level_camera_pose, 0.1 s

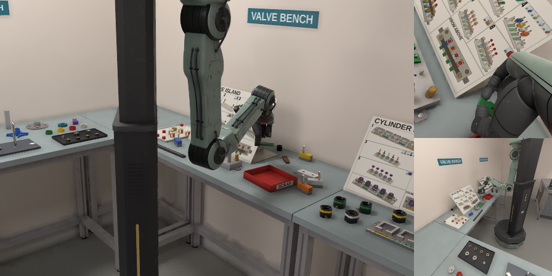R 225 561 1645, 2 100 1, 22 -1 97, 3, tips 23 39 128, 24 70 130, 8 54 76, -13 52 68. Base. Camera 666, 1 31 95, 100 -3 0
R556640661502600501522499597003t500500500i500500500m500500500r500500500 B500500500

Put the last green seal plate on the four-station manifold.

R547640661501600500506500600000t501506498i501493497m500499501
